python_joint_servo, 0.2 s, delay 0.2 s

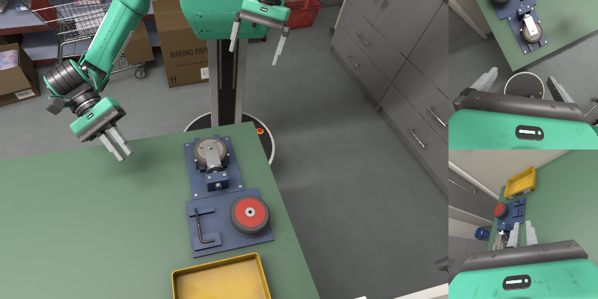R joints 18 39 -1 117 -114 72 14, 605 -285 164, 63 56 -54, 37 -82 -43, 13. L joints 169 5 -139 142 128 -15 -119, 363 40 259, 33 -23 -92, -44 -89 7, 110. Torso joints 654. Base. Camera 982 -71 673, -60 3 -80, 5 100 1
right.servo_j([0.316, 0.674, -0.016, 2.048, -1.984, 1.260, 0.248])
right.gripper.move(0.013)
left.servo_j([2.955, 0.090, -2.433, 2.475, 2.229, -0.258, -2.081])
left.gripper.move(0.110)
torso.move(0.654)
base.move(0.000, 0.000, 0.000)

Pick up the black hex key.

right.servo_j([0.598, 0.575, -0.277, 1.841, -2.034, 1.479, 0.409])
left.servo_j([2.955, 0.094, -2.430, 2.475, 2.230, -0.263, -2.082])
torso.move(0.653)
